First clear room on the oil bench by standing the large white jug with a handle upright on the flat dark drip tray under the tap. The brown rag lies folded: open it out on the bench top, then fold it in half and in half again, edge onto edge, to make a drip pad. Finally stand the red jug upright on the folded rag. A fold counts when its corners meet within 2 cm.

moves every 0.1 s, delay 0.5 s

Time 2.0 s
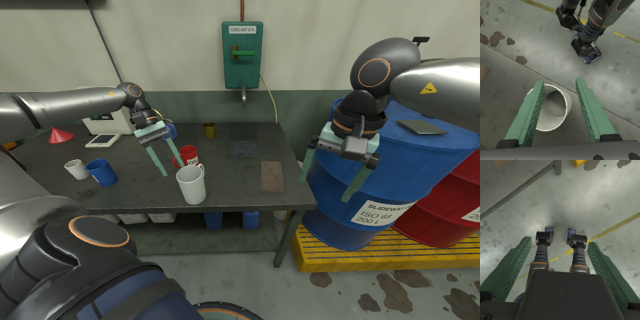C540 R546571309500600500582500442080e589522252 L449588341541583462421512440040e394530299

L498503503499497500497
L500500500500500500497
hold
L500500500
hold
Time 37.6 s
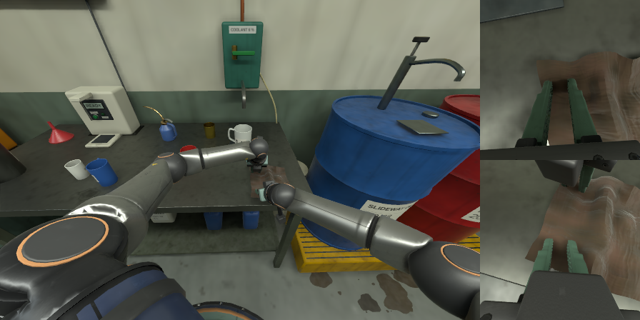C540 R521631359484572568597500523020e573564266 L520633388504589545600500492020e452577333

R489501498 L487502501
R489501498 L487502501
R490501499 L488503502
R492501499 L491502502
R495501499 L493502501
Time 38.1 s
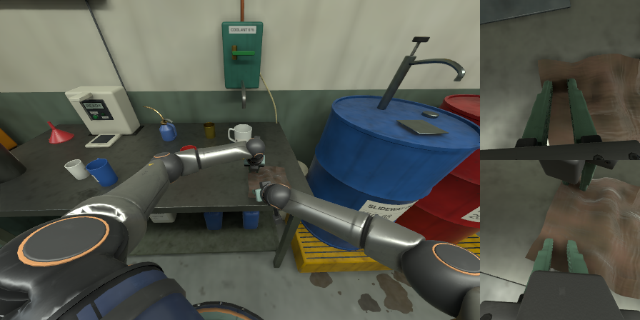C540 R517632359484572568597500523020e571565266 L517633389504589546600500492020e449577333

R498501500
R499501500
hold
hold
R500496500 L499496501
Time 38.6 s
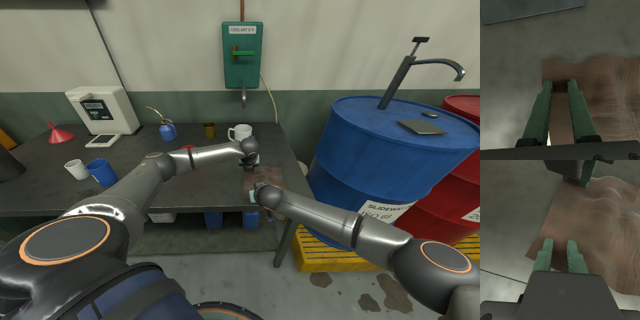C540 R512632358484571568597500523020e568565267 L512633390504589545600500492020e444576333

R502491500500501500513 L501490500500499500514
R510485501501505500500 L512486499501501500500
R520483500501509500533 L525486498501502500531
R529490500502513500500 L535492498502503500500
R534499500502515500521 L536499497502503500520
R526503500502512500500 L529501498502503500500
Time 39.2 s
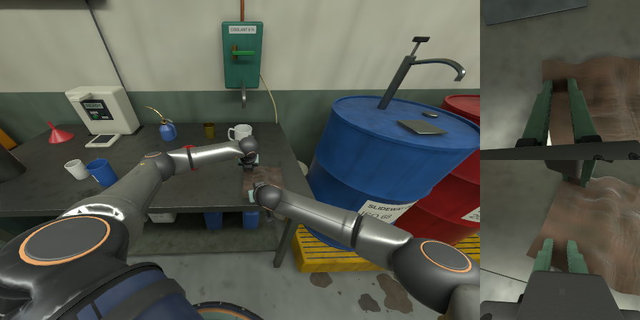C540 R512631358484572568597500523020e568565267 L511632390504589545600500492020e443576333

R516501500501507500500 L518501499501502500500
R508501500500504500500 L508501499
hold
L500500500
hold
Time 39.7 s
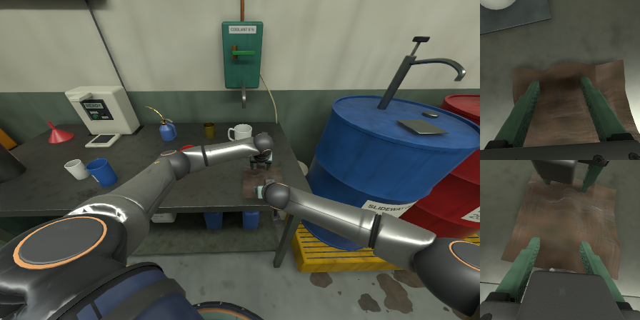C540 R525626358498570572600500503060e573562266 L526628388506588547599500488060e454575334

R499501500 L500501500
R496507501 L498508501
R492514502 L496514503
R492514502 L496514504
R494510502 L498511503
R497505501 L500507501
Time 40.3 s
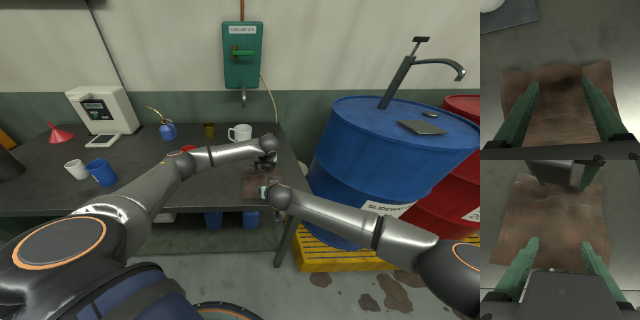C540 R528626358502569572600500498060e574563265 L529628388506588548599500486060e458575334

R499503501 L500506501
R500503502 L500505500
R500503501
hold
hold
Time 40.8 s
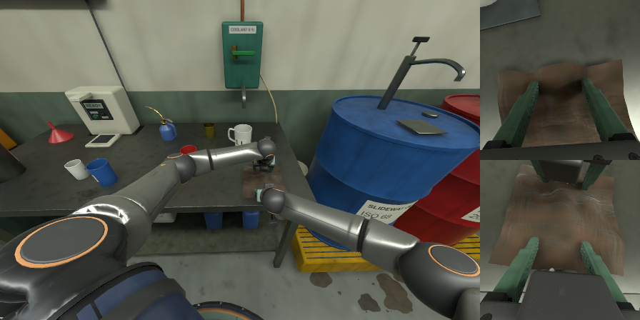C540 R525632359502569572600500498060e570566266 L528633390506587548599500486060e458577333

hold
R501503501500500500500
R501503501500500501500 L499505500499500500500
hold
R500504501499500500500
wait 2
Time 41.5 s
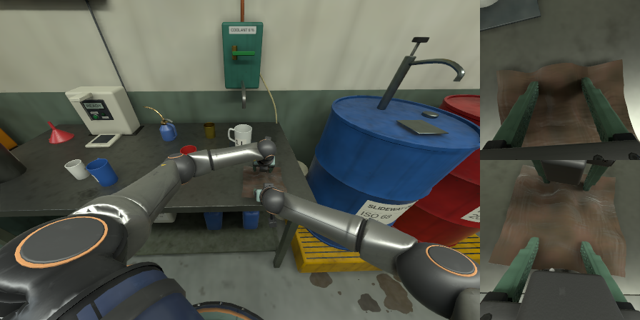C540 R524632359501569572600500498060e570567266 L528633390506587548599501486060e458577333

R501504500
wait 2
L500505500500500501500
hold
L499505500499500501500
hold
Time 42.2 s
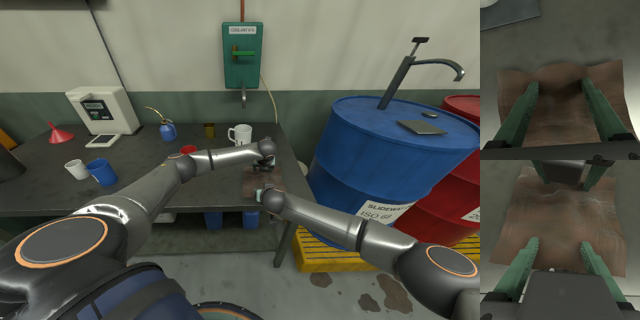C540 R524632359501569573600501498060e570567266 L528633390506587548599501486060e458577333

hold
R500504501499500500490 L499505500499500500490
R498504501499500500490 L497505501499500500490
R497504500499500500490 L496505501499500500490
R497504500499500500494 L495505500
R496504500499500500490 L495505500500500501490
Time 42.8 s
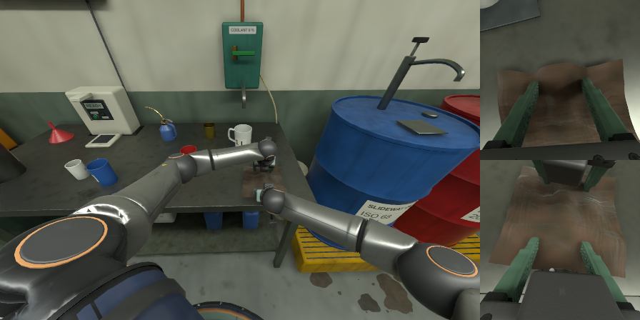C540 R524632359501569573600501498060e570567266 L528633390505587549599502486060e459577333

R497505501 L495506501
R497505500499500500492 L495505501499499500495
R496504500 L494505501
R496505500499500500494 L495506501499500501492
R495505500 L495506501
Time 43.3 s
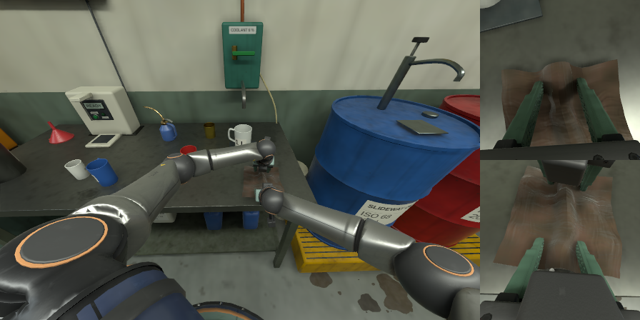C540 R523632360501569573600501498045e569567267 L527633390505587548599502486046e457577333

R496504500499500500493 L495505500499500500494
R496505500 L494506500
R497505500499501500494 L495506501499500501493
R496505500 L494506501
R496505500499500500495 L494506501499499501495
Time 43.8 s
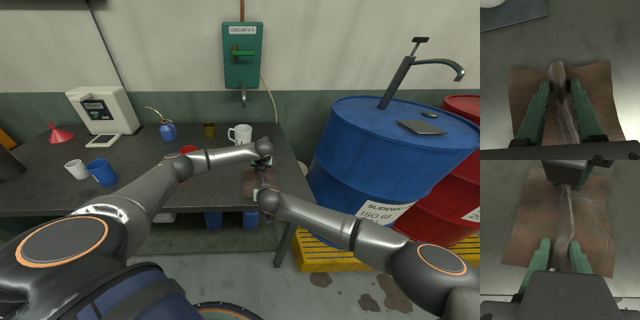C540 R521632360501568573600501498026e568567267 L525633390505587549599502486025e456577334

R495505500 L493506501
L495506500
hold
hold
R499504500498500501497 L498505500499500501497
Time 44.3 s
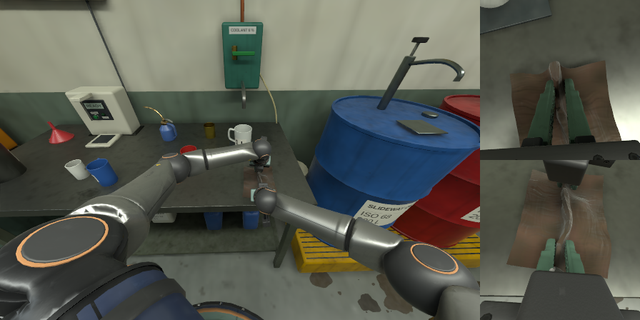C540 R519632360501568573600501498013e566567267 L523633391505587549599502486013e454577334

L498504500
R499503500
hold
R499503500500500500497
hold
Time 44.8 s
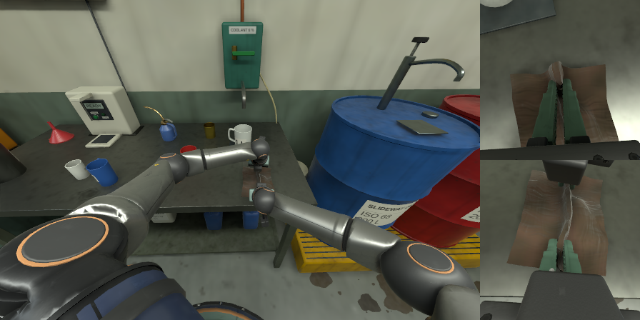C540 R518632360501568573600500498008e565567268 L522633391505587549599502486007e453577334

hold
R500498499499500502506 L498499500500500502500
R499492499499499505500 L498493500500500505500
R500481500501499511500 L499481500501500511500
R499472500502499516500 L499472500501499516500
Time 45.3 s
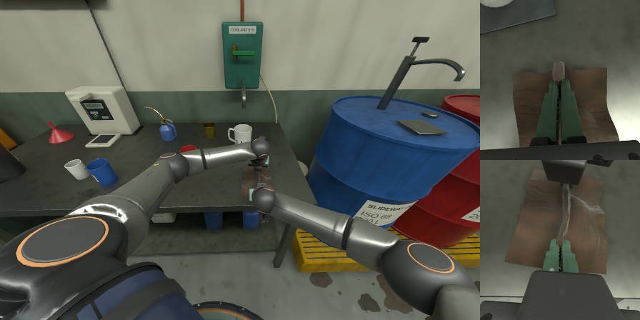C540 R518632360501569573600501498002e565567267 L522633391505587549599502486002e453577333

R499471500502499521500 L497473501502499521500
R497476500502498524500 L495478501502498524500
R497481500502497525500 L494482501502497525500
R498484499503497524500 L494485500502497525500e543481494
R498488499502497521500 L495488500502498521500e536483493
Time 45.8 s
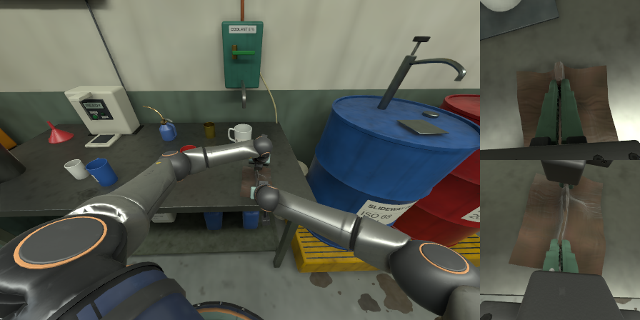C540 R518628359495568573600509498002e569566266 L521630390498587549599510486002e456575334

R499492500502497517500 L495490501502498516500e530488493
R499496501501499510500 L497496501501499509500
hold
R500500500500500500500
L500500500500500500500
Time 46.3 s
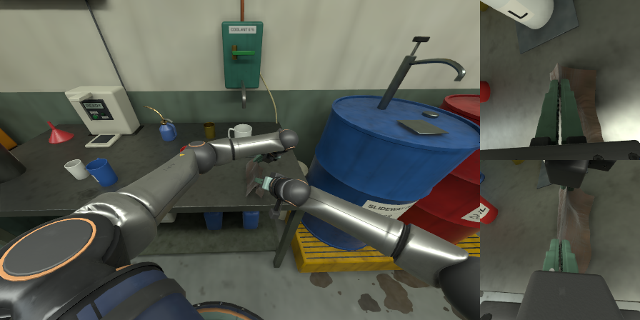C540 R517615359465557574587549503003e583567260 L519618391460576551586551491002e476566333

hold
hold
hold
hold
hold
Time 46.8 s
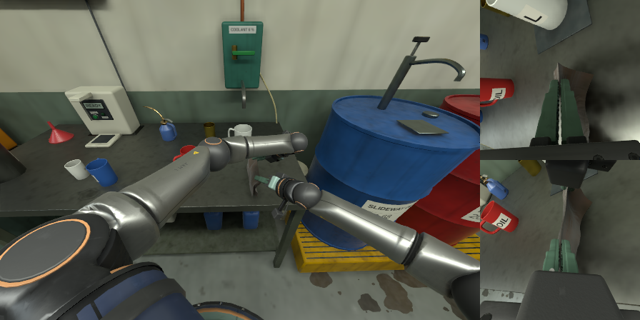C540 R516613359455549574578562506003e586569258 L518615391448568551577563494002e484563331

hold
hold
hold
hold
hold
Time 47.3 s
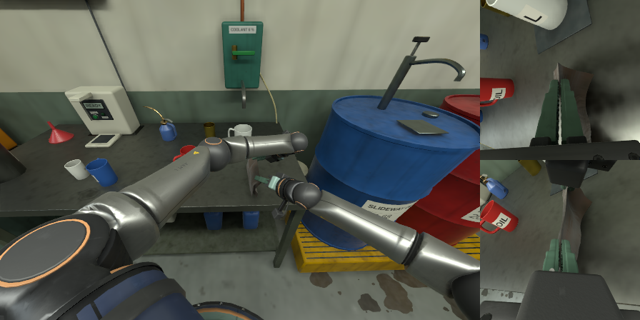C540 R517613359455550574578562506003e586569258 L518615391448568551577563494002e484563331

hold
hold
hold
R504501499 L504502500
R509504499 L509504500
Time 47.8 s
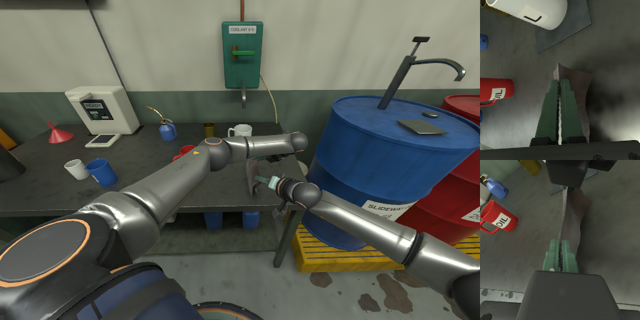C540 R517613359455550574578562506003e586569258 L518615391448568551577563494002e484563331

R517508499500500499500 L517508499500500499500
R523511499500500497500 L523511499500500497500
R527513498499500493500 L527514499500500493500
R528514498499500490500 L528515499500500490500
R524515498499500488500 L525515499500500488500
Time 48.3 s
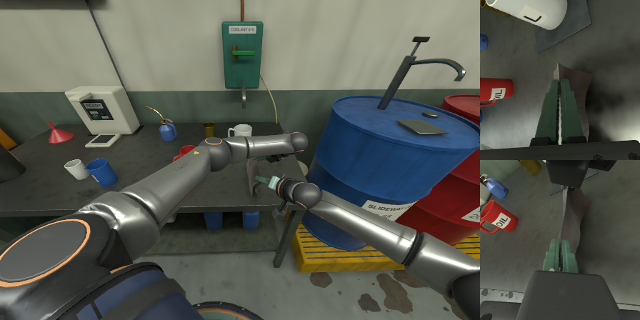C540 R517613359455550574578562506003e587569258 L518615391448568551577563494002e485563330

R522516498499500487500 L523515499500500487500
R518516499499500487500 L519516500500500487500
R515516499499500488500 L515516500499500487500
R510513499499500490500 L510513500499500490500
R507510499499500493500 L507509500500500493500
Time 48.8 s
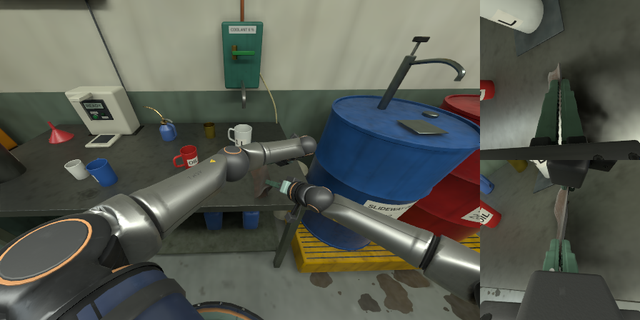C540 R529619359460554574584555506003e590566256 L530621390454573551582556494002e497565323

R504506499499500496500 L505505500
L501502500500500498500
L500500500
hold
R500500500500500500511 L501500501500500500511
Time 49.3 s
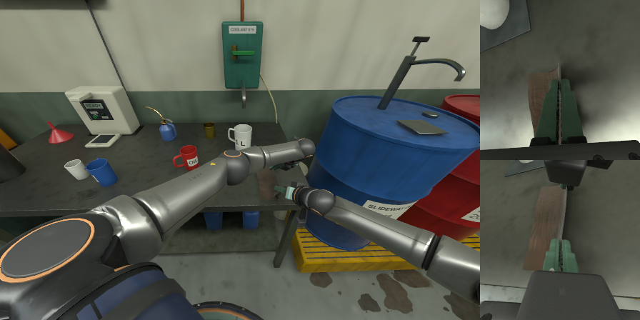C540 R538627358473562573593535505003e590566256 L539629390471582549593537493002e496567323

R502500500 L503499501
R505499500500500500520 L505498500500501500517
R506497500 L506498499
R506497500500500500513 L506498499500500500513
R506498501 L506498499
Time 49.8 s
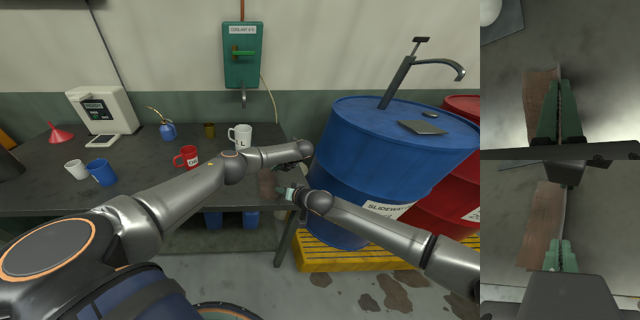C540 R539629358475564573595532505003e590566257 L540631389475583549594533493002e494568324

R507498501500500500513 L506498500500500500513
R506498500 L507498500
R506498500 L506497500
R504495500 L505495499
R504491500 L504492500
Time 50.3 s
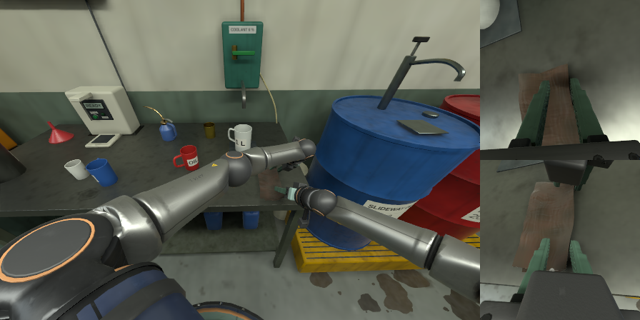C540 R541628358475564573595532505033e591565256 L542630389475583550594533493033e498567322

R504485500 L505485500
R505480500 L505480500
R503482500 L503483500
R501488500 L501489500
L500495500
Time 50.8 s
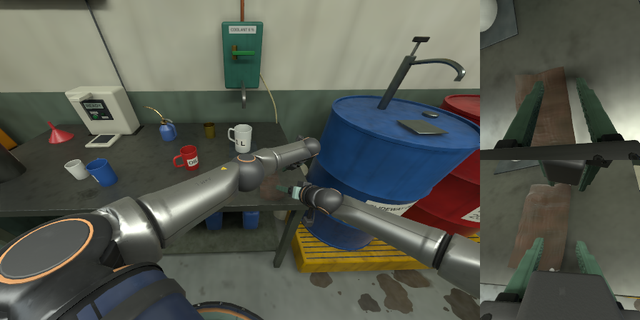C540 R544626358475564573595532505046e592563256 L545628389475583549594533493046e505566317

hold
hold
R500500500
R499500500 L499500501500501500500
R497502499499502498500 L496499500498506501500
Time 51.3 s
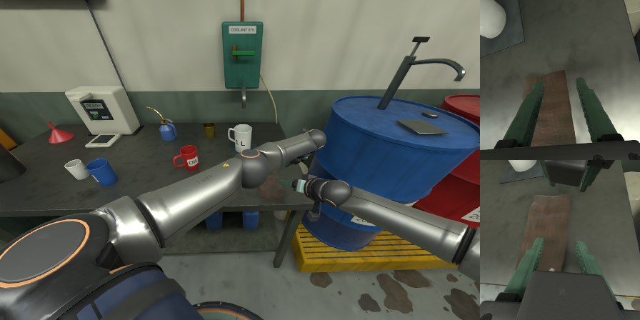C540 R546618358475564573595532505046e595557255 L547620389475583549594533493046e506561316

R493505499497504496504 L492498500495512502504
R487509500495507492500 L487497499491519502500
R482512499492510487504 L485495498488525502500
R478514498490512485500 L482494498487529502500
R479513498491513485500 L483495497486530502504
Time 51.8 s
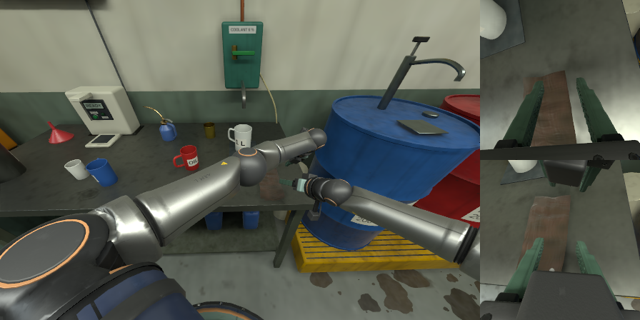C540 R546618358475564573595532504046e595557255 L547620389475583550594533491046e505561317

R484510498493510488500 L484495497486529503500
R489506498495507492500 L484494497487530503500
R495503499497504496500 L484495497487530503500
L483495497487529503505
L482494498487529503500
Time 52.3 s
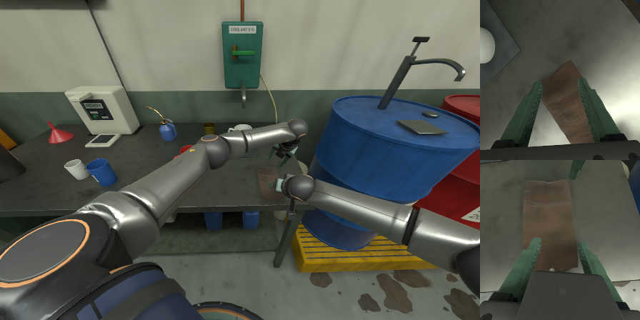C540 R537624357501575566598512486053e582557263 L540618389491591540579531448054e484561331

L481494498487529502500
L483495498489525502500
L487496498492519502500
L493497498495512501500
hold
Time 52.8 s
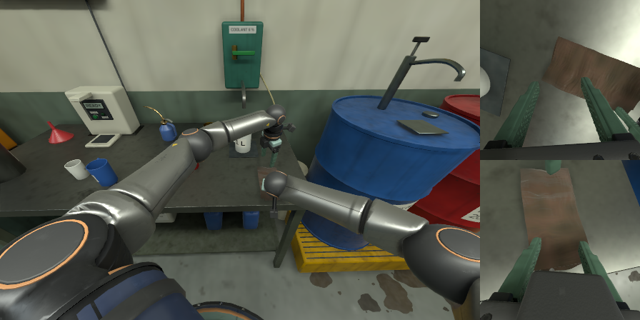C540 R533626357515579560597500476053e568557268 L530615387500599517537515408059e472559335

hold
R500501500
R500506500
R500511500
R499509500
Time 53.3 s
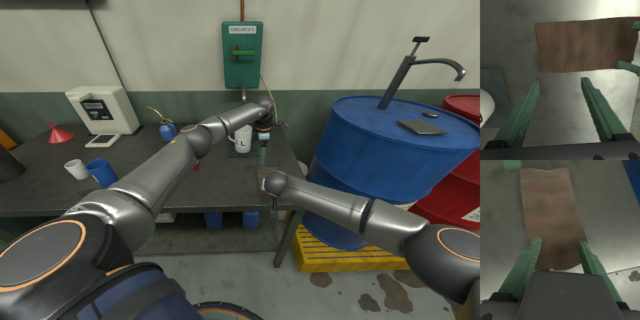C540 R533626357515579560597500476053e568557268 L523613386501600500503500400059e472557336

R500504501
hold
R500501500
hold
R500502499
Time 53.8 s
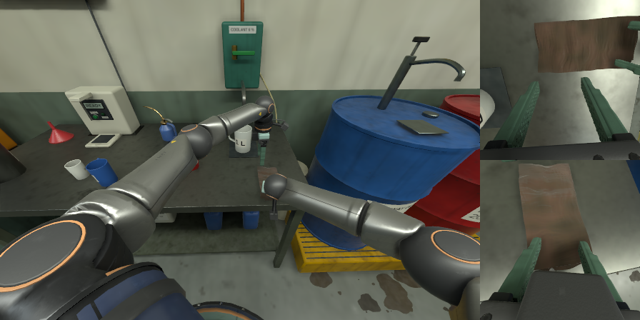C540 R533629357515579560597500476053e568558268 L524613386500600500503500400059e473556335

hold
R500501500
hold
hold
hold
R500501500
